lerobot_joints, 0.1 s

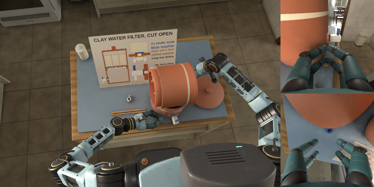R joints 41 38 -50 88 49 -74 -81, 563 -204 904, 30 13 -95, -45 89 -2, 44, tips 18 -30 131, 19 30 131, -19 30 131, -19 -31 131. L joints 14 53 -65 102 142 -30 -26, 330 37 874, 13 -95 -30, -99 -14 0, 0, tips 19 6 131, 19 -8 132, -19 -10 131, -19 5 132. Torso joints 791. Base. Camera 116 150 1941, 32 -3 -95, -11 -99 0
{"right_j1.pos": 40.9, "right_j2.pos": 38.3, "right_j3.pos": -49.9, "right_j4.pos": 87.8, "right_j5.pos": 49.4, "right_j6.pos": -73.9, "right_j7.pos": -81.0, "right_grip.pos": 39, "right_thumb_x.pos": 18.4, "right_thumb_y.pos": -30.2, "right_thumb_z.pos": 131.4, "right_index_x.pos": 18.6, "right_index_y.pos": 29.9, "right_index_z.pos": 130.6, "right_middle_x.pos": -18.6, "right_middle_y.pos": 30.4, "right_middle_z.pos": 131.2, "right_ring_x.pos": -18.6, "right_ring_y.pos": -30.6, "right_ring_z.pos": 131.0, "left_j1.pos": 13.7, "left_j2.pos": 52.7, "left_j3.pos": -64.6, "left_j4.pos": 101.7, "left_j5.pos": 142.3, "left_j6.pos": -29.7, "left_j7.pos": -26.0, "left_grip.pos": 0, "left_thumb_x.pos": 18.9, "left_thumb_y.pos": 5.8, "left_thumb_z.pos": 131.4, "left_index_x.pos": 18.6, "left_index_y.pos": -8.1, "left_index_z.pos": 131.6, "left_middle_x.pos": -18.6, "left_middle_y.pos": -9.5, "left_middle_z.pos": 131.5, "left_ring_x.pos": -18.6, "left_ring_y.pos": 5.2, "left_ring_z.pos": 131.6, "t1.pos": 790.6, "forward.pos": 0.0, "left.pos": 0.0, "turn_left.pos": 0.0}

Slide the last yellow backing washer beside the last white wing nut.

{"right_j1.pos": 40.9, "right_j2.pos": 38.3, "right_j3.pos": -49.9, "right_j4.pos": 87.8, "right_j5.pos": 49.4, "right_j6.pos": -73.9, "right_j7.pos": -81.0, "right_grip.pos": 39, "right_thumb_x.pos": 18.3, "right_thumb_y.pos": -30.2, "right_thumb_z.pos": 131.4, "right_index_x.pos": 18.6, "right_index_y.pos": 29.8, "right_index_z.pos": 130.6, "right_middle_x.pos": -18.6, "right_middle_y.pos": 29.8, "right_middle_z.pos": 130.8, "right_ring_x.pos": -18.6, "right_ring_y.pos": -30.6, "right_ring_z.pos": 130.9, "left_j1.pos": 13.3, "left_j2.pos": 52.1, "left_j3.pos": -64.4, "left_j4.pos": 100.6, "left_j5.pos": 142.3, "left_j6.pos": -30.2, "left_j7.pos": -26.6, "left_grip.pos": 0, "left_thumb_x.pos": 18.9, "left_thumb_y.pos": 2.8, "left_thumb_z.pos": 130.3, "left_index_x.pos": 18.6, "left_index_y.pos": -3.1, "left_index_z.pos": 130.0, "left_middle_x.pos": -18.6, "left_middle_y.pos": -3.5, "left_middle_z.pos": 130.0, "left_ring_x.pos": -18.6, "left_ring_y.pos": 1.8, "left_ring_z.pos": 130.1, "t1.pos": 790.6, "forward.pos": -0.1, "left.pos": 0.0, "turn_left.pos": 0.0}
